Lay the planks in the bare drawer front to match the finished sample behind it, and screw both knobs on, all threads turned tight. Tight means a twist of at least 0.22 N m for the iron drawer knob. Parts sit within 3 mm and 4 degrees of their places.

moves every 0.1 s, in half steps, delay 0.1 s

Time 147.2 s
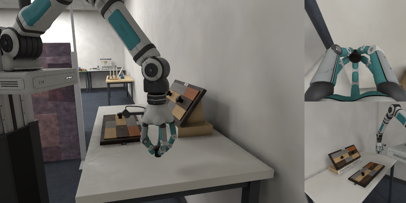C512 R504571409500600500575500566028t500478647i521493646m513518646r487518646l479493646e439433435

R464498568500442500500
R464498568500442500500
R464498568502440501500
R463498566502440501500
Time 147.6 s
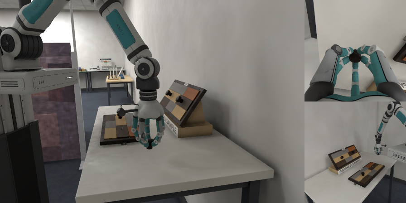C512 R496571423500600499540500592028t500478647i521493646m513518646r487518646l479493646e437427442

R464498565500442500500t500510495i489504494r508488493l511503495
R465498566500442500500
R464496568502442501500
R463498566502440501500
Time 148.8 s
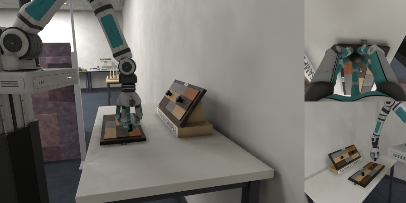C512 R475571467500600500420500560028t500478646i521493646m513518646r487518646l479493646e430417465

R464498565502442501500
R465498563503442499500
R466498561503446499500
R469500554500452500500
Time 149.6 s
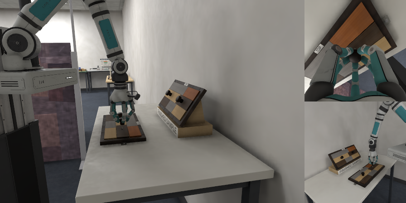C512 R463572491500600500400500491028t500478646i521493646m513518646r487518646l479493646e425415479

hold
R498498499
hold
R498504499
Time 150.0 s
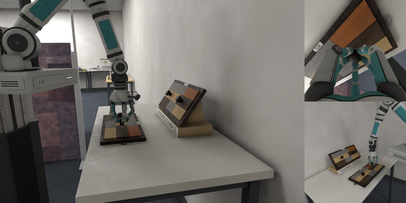C512 R462572492499600500401499490028t500478646i521493646m513518646r487518646l479493646e425415479

R498508499
R498510499
R498508499
R497506498
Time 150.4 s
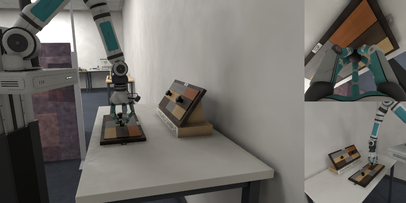C512 R462574492499600500401499490028t500478646i521493646m513518646r487518646l479493646e427417480

R497506498
R497506498
R498506499
Rt500511495i491503496m493491495r509488493l509503496
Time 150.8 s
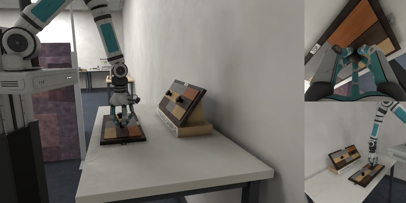C512 R462576492499600500401499490028t500478646i521493646m513518646r487518646l479493646e428418480

hold
hold
hold
R498502499
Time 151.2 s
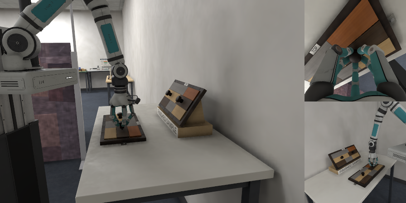C512 R462577492499600500401499490028t500478646i521493646m513518646r488518647l479494646e429418480

R498506499
hold
R498502499
R500502500i490503495m492490494r508487492l509502496
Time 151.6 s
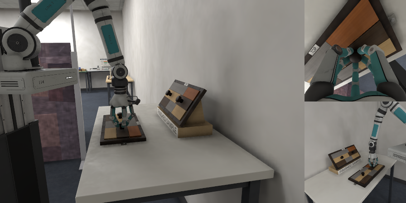C512 R462578492499600500401499490028t500479646i521493646m513518647r488518647l479494646e429419481

hold
hold
R500502500501542498500t500509495i492502497m493491495r508487493l508501497
R500502500501588498500i493502497m493492495r507488493l507501497
R498500499500606500500t500508496l506501497
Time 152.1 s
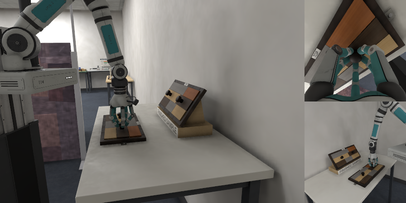C512 R462578492500600500401500511028t500479646i522493646m514518647r488518646l479494646e429419481

R500500500500608500500r506488494
R500502500500608500500m493493496
R498500499500608500500i493503497l506500498
R500500500500608500500
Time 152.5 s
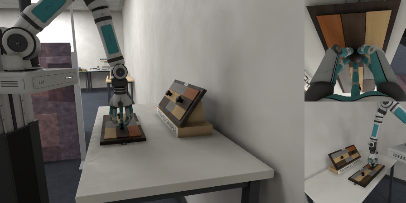C512 R462578492500600500438500578028t500478646i522493647m514518647r488518646l479494646e429419481

R500502500500608500500
R500500500501608498500
R500500500501608498500
R500500500500608500500
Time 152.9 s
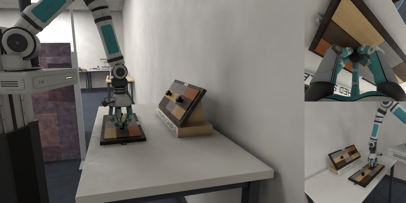C512 R462578492500600500512500599028t500478646i522493647m514518647r488518646l479493646e429419481

R500500500502608501500
R500500500501608498500
R498500499501608498500
R500500500500608500500
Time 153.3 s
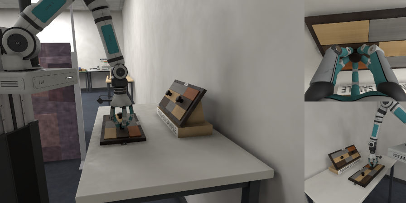C512 R462578492500600500579500561028t500477647i522492647m513517646r488517646l479493647e429419481

R500500500500608500500
R500500500501608498500
R500500500501608498500
R500500500501608498500
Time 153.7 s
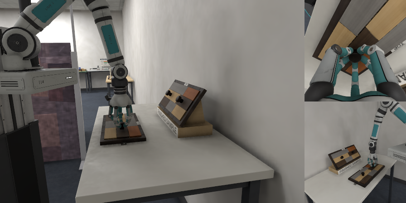C512 R462578492500600499599500486028t500477647i521493646m513517646r487517646l479493647e429419481

R500500500501608498500
R500500500501608498500
R500500500501608498500
R500500500501608498500
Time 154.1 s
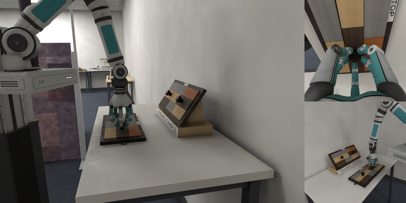C512 R462578491500600500559500420028t500478646i521493646m512518646r487517647l479493647e429419481

R500500500500608500500i494503497l506503497
R500500500500608500500
R500500500501608498500
R500500500501608498500
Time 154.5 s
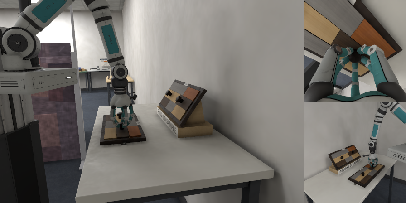C512 R462578492499600500484499401028t500478646i521493646m513518647r487518647l478494647e430419481

R500500500501608498500
R500500500500608500500
R500500500500582500500
R500500500500538500500
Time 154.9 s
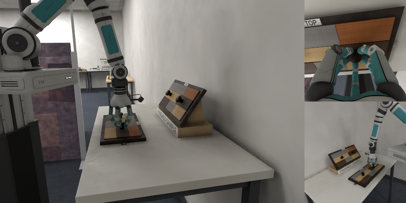C512 R462578492499600500420499440028t500479646i521494646m513518647r487518647l479494646e430419481

R500500500501510498500
hold
Rt500507497i494502497m495493496r507489494l506501498
Rt500503498i497501499m497497498r503495497l503500499
Rt500500499i500501500m499500500r500500501l499500500
Rt500499500i501500500m500501500r499500500
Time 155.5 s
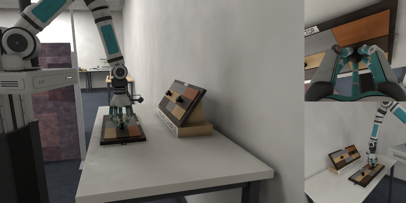C512 R462578492500600500415500448029t500478646i522494647m513519647r487519647l479494646e430419481

Rr499500500
Rt500499500i501499500m501500500r500500499l499499500
Rt500498500i502499500m501501500r499500499l498499500
Rt500497500i503499500m502502499r498502499l497499500
R497500498i502499500
hold
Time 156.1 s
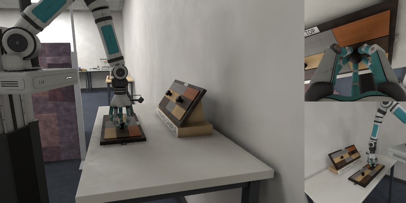C512 R462578492500600500415500448035t500476646i524493647m515521647r486521647l476493646e430419481

Rt500499500
Rl500499500
Rt500499500l500499500
R497498498500472500500m500499500
R497498498500430500500
